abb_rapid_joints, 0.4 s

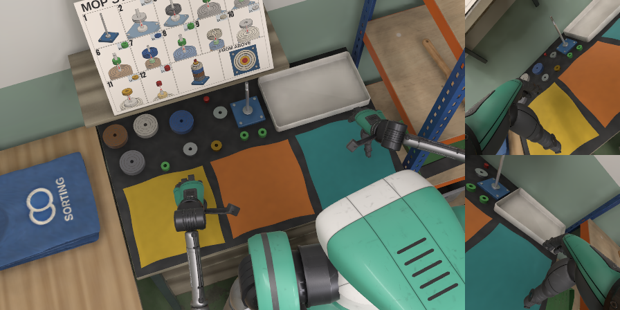R joints 54 52 -75 113 32 -63 59, 469 -128 126, 0 0 -100, 98 18 0, 96, tips 15 -12 123, 21 106 124, 4 106 125, -13 107 122, -28 104 102. L joints -30 24 32 143 39 -81 2, 310 347 184, 0 0 -100, -100 0 0, 96, tips 15 12 123, 21 -106 124, 4 -106 125, -13 -107 122, -28 -104 102. Torso joints 359. Base. Camera -246 272 1709, 41 -2 -91, -13 -99 -4
T_ROB_R: MoveAbsJ [54.2,51.5,-75.4,113.5,32.1,-62.6,58.6], vmax, fine, tool0;
T_ROB_R: g_MoveTo 96.0;
T_ROB_R: Set_thumb [14.9,-12.0,123.1];
T_ROB_R: Set_index [21.1,105.6,124.2];
T_ROB_R: Set_middle [3.9,106.3,125.3];
T_ROB_R: Set_ring [-12.5,106.7,121.6];
T_ROB_R: Set_little [-28.2,104.3,102.2];
T_ROB_L: MoveAbsJ [-29.8,23.8,31.8,142.9,38.7,-80.7,1.8], vmax, fine, tool0;
T_ROB_L: g_MoveTo 96.0;
T_ROB_L: Set_thumb [15.0,12.0,123.1];
T_ROB_L: Set_index [21.1,-105.7,124.2];
T_ROB_L: Set_middle [4.0,-106.2,125.3];
T_ROB_L: Set_ring [-12.6,-106.9,121.5];
T_ROB_L: Set_little [-28.2,-104.4,102.2];
Set_torso [358.7];
Set_base [0.0,0.0,0.0];

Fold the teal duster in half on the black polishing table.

T_ROB_R: MoveAbsJ [53.6,53.1,-75.4,115.0,31.9,-62.2,58.6], vmax, fine, tool0;
T_ROB_L: MoveAbsJ [-29.8,23.8,31.9,142.9,38.7,-80.7,1.7], vmax, fine, tool0;
Set_base [7.6,9.5,-0.5];
